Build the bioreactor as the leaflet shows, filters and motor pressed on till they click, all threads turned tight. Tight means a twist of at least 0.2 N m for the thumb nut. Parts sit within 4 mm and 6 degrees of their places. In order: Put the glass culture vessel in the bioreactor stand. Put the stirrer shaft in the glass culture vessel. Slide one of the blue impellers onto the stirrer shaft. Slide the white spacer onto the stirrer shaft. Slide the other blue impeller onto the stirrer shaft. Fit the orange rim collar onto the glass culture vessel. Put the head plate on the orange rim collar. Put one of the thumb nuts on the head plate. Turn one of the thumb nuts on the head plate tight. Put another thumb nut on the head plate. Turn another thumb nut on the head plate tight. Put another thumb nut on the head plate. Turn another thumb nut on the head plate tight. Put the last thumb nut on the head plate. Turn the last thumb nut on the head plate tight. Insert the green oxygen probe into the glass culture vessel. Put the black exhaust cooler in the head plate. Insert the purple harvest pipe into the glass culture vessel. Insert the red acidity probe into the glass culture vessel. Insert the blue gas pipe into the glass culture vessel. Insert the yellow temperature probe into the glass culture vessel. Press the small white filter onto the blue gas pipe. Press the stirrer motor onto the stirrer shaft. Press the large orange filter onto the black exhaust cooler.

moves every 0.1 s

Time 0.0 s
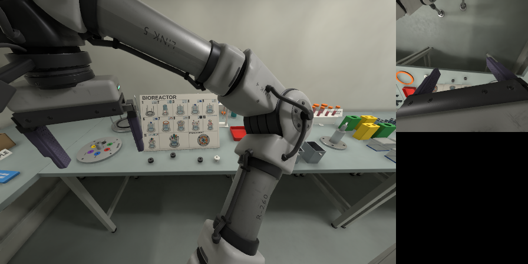C534 R453545290499600500406500466110e530532300

hold
R500498500
R500494500e500494500
R500489500e500488500
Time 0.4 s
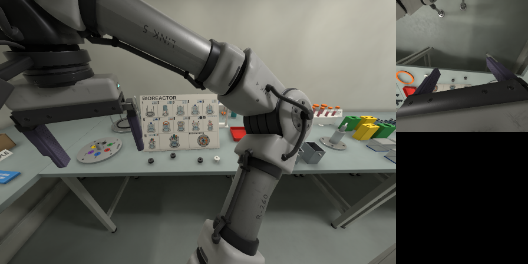C534 R453544290500600500406500466110e530532300

R500484500e501483500
R500480500e500480500
R500475500e499477500
R500472500e498476500
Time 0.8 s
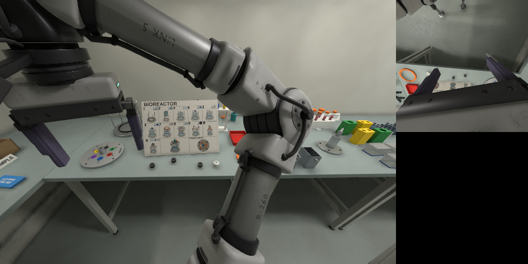C534 R453543290500600500406500466110e530533300

R500475500e499477500
R500479500e500479500
R500480500e500479500
R500479500e500479500
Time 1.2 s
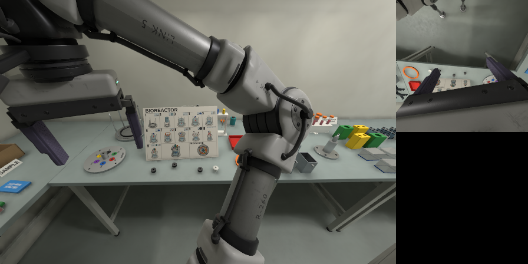C534 R453543290500600500406500466110e530532300

R500480500e500479500
R500480500e500479500
R500479500e500479500
R500478500e500479500
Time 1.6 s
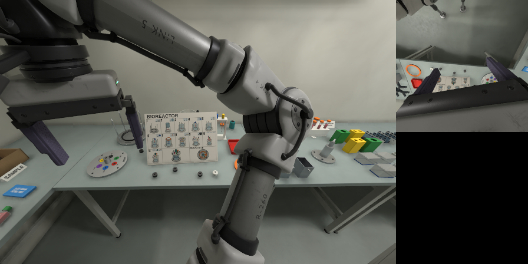C534 R453543290499600500406500466110e530532300

R500479500e500479500
R500480500e500479500
R500481500e501480500
R500480500e500480500
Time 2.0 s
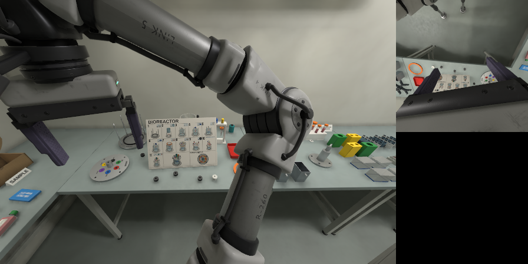C534 R453543290500600500406500466110e530532300

R500480500e500480500
R500479500e500479500
R500480500e500479500
R500483500e501481501
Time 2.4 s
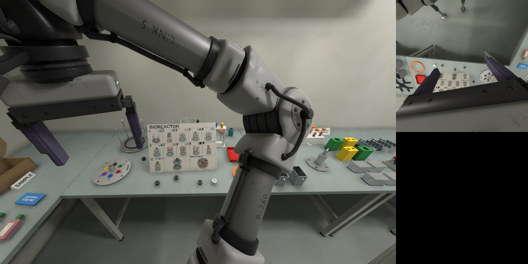C534 R453543290500600500406500466110e530532300

R500488500e502484501
R500493500e502491500
hold
hold
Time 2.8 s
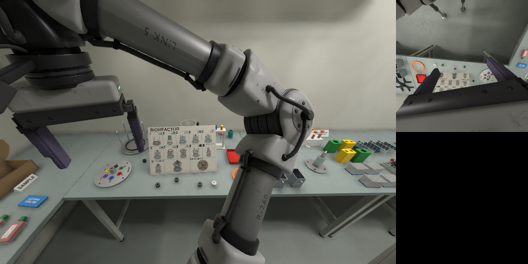C534 R453545290499600500406500466110e531532300

hold
hold
B501501500
B503504498
B506507497
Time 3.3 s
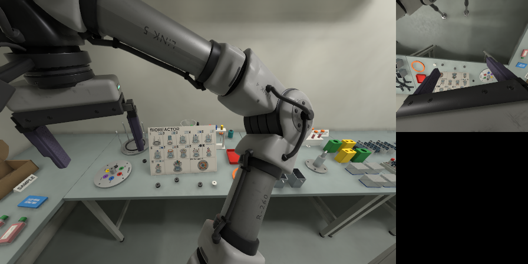C534 R453545290499600500406499466110e530532300

B509511495
B512516493
B514520491
B517523490
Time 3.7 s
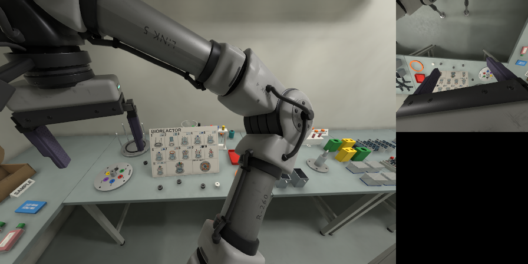C534 R453545290499600500406499466110e531532300

B520526489
B523529487
B525532486
B527535485
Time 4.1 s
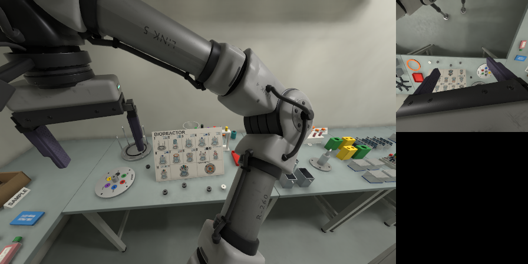C534 R453545290499600500406499466110e532532300

B529538484
B531539483
B532541482
B533542481
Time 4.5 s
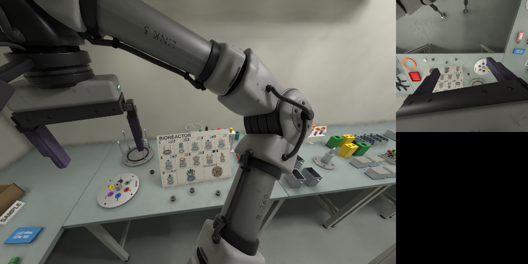C534 R453545290499600500406499466110e532532299

B533543481
B534544481
B534544481
B535544481
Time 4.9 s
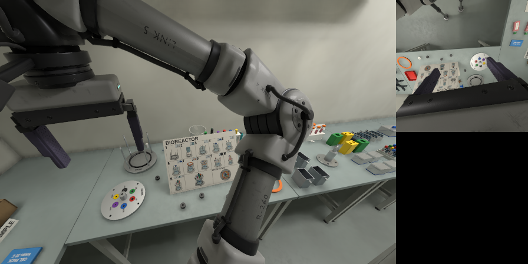C534 R453545290499600500406500466110e533532299

B534544481
B533543481
B532542482
B532540482
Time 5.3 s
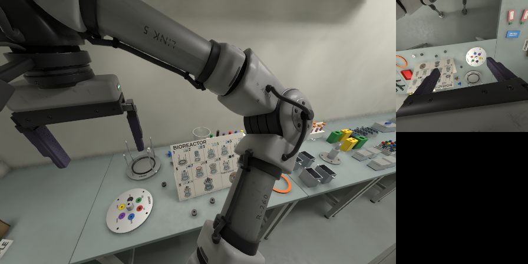C534 R453544290499600500406500466110e532532300

B530538483
B528536484
B526534485
B524531486
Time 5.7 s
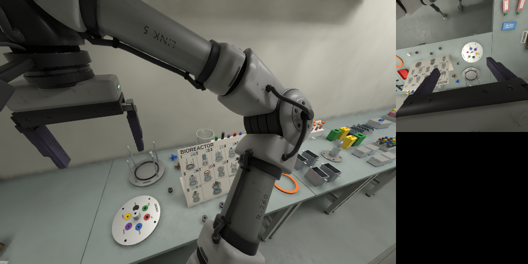C534 R453545290500600500406500466110e532532300

B522528488
B519525490
B516521491
B513518492
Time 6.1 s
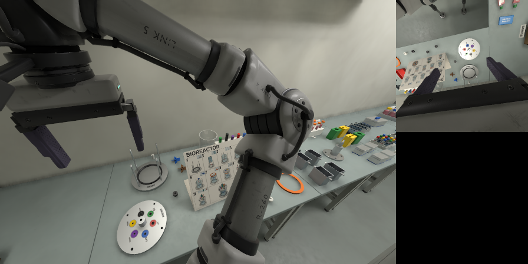C534 R453545290500600500406500466110e531532300

R501500500 B511514494
B508510496
B505506497
hold
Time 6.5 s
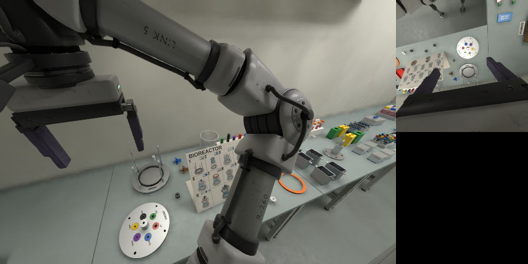C534 R453545290500600500406500466110e531532300

hold
hold
hold
hold
R501502504500504500500
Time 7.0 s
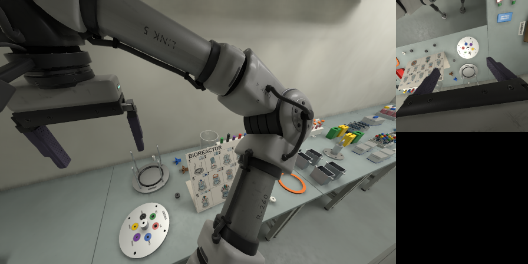C534 R453545290500600500406500466110e530532300

R502504508500510500500
R503507515500519500500
R505510522500528500500
R506513528500534500500
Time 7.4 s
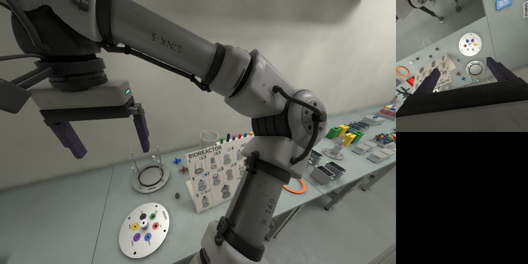C534 R454548296500600500400500492110e534531297

R507514530500537500500e511501492
R506514531501539500500e506508502
R506514531501539500500e505506501
R506515531500538500500e505507502
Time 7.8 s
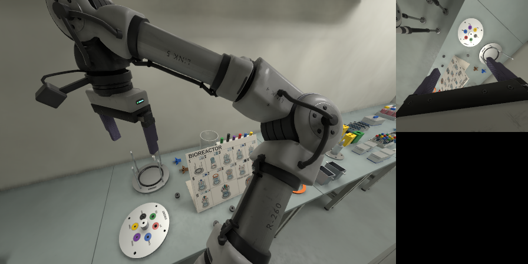C534 R457554310500600500412500547110e538532295

R507515531500538500500e504505501
R506515531501539500500e503507504
R506514531501539500500e502505503
R506514531500539500500e501507506
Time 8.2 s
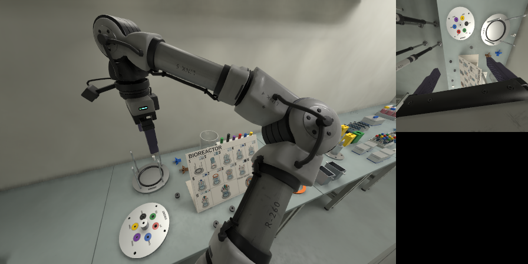C534 R459560323500600500452500588110e539535296

R507514531500539500500e500506505
R506515531501538500500e499509508
R506515531501538499500e499505505
R506515531501539500500e497507508
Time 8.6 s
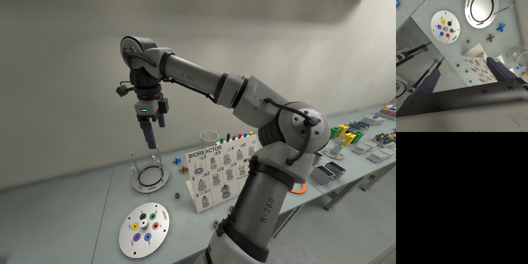C534 R462566337500600500508500600110e538538299

R506514531501539500500e497507508
R506515531500539500500e496503506
R506514531500539500500e495507509
R506514531501538500500e495509510
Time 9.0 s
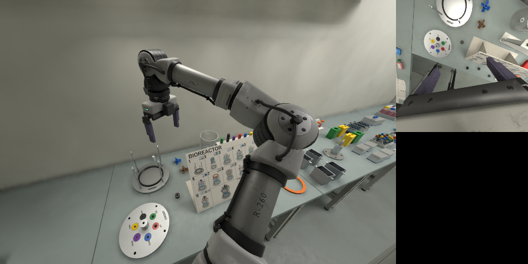C534 R465572350500600499562500578110e537541303

R507515531501538499500
R506515531501539499500e492503508
R506514531501539500500e493511512
R506515531501539500500e492510512
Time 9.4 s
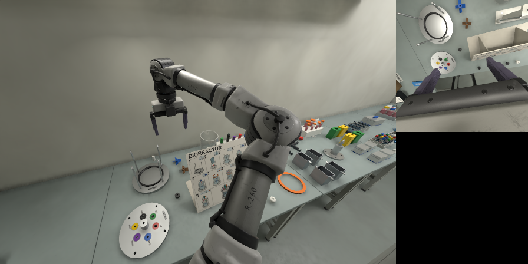C534 R468579364500600500595500531110e533544307

R507515531500539500500
R506515531500538500500
R506515531501538500500
R506515531501539499500
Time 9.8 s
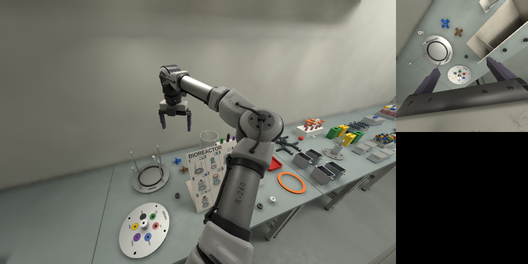C534 R471585377500600499597500474110e529546311

R506514531501539499500
R506514531501539499500
R506514531501538500500
R506514529501535500500
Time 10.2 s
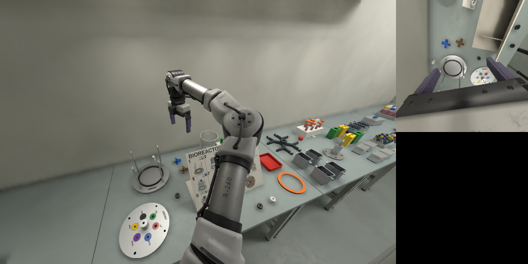C534 R473591391500600499566500425110e521548316

R505512525501531499500
R503508518501523499500
R502505511501514500500
R502503505500506500500
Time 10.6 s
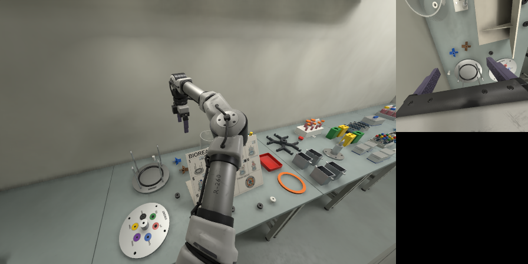C534 R475595399500600500536500407110e515551320

R501501501500502500500
hold
hold
B501499500
